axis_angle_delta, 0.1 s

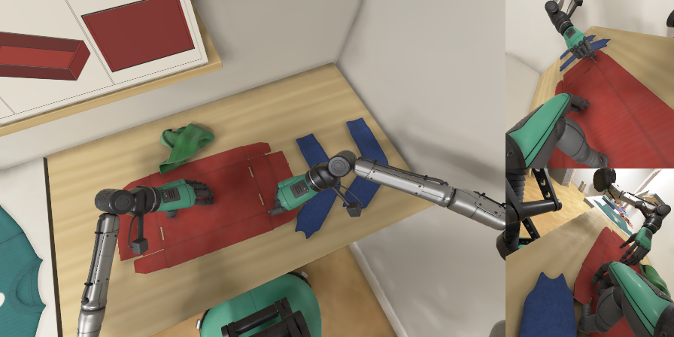R 403 -205 3, 0 7 -100, -1 100 7, 24, tips 16 18 108, 17 72 108, 6 43 74, -10 40 66, -22 39 59. L 505 50 16, 1 -2 -100, 1 100 -2, 96, tips 16 8 123, 21 -106 124, 4 -107 125, -13 -107 122, -28 -104 102. Base. Camera 300 -54 676, 35 -14 -93, -38 -93 0

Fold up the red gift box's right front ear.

right position: 0.2 0.6 0.7; rotation: 0.71 0.19 0.67 0.3; gripper: 0.9; thumb: -0.1 1.1 -0.3; index: 0.0 0.0 0.0; middle: 0.0 0.0 0.0; ring: 0.0 0.0 0.1; little: 0.0 0.0 0.0
left position: -0.2 0.1 -1.3; rotation: 0.86 0.51 -0.09 1.8; thumb: 0.1 0.0 0.0; middle: 0.0 -0.7 0.0
base: 0.0 0.0 0.0
